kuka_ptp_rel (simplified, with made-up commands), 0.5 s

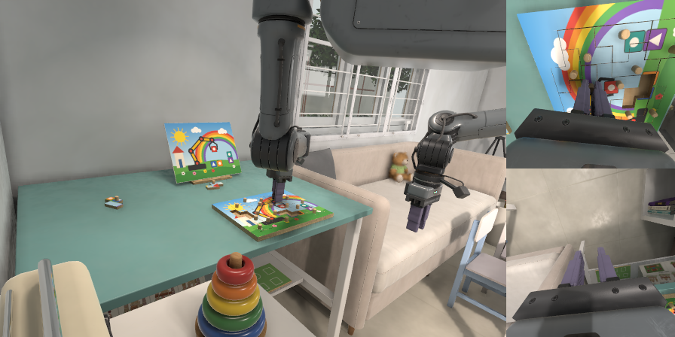R joints 47 35 -91 108 -73 -41 103, 290 -136 72, 0 0 -100, -81 59 0, 28. L joints -2 -1 -2 91 49 -88 82, 398 284 35, 0 0 -100, -77 -64 0, 11. Torso joints 518. Base. Camera -552 104 408, 92 27 -27, 30 -95 8

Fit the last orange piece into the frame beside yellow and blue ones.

R: PTP_REL {A1 0.00, A2 0.05, A3 -0.01, A4 0.03, A5 0.01, A6 0.00, A7 -0.01}
L: PTP_REL {A1 0.06, A2 -0.25, A3 0.17, A4 -0.31, A5 -0.05, A6 0.26, A7 0.00}
L: GRIP(27.6)
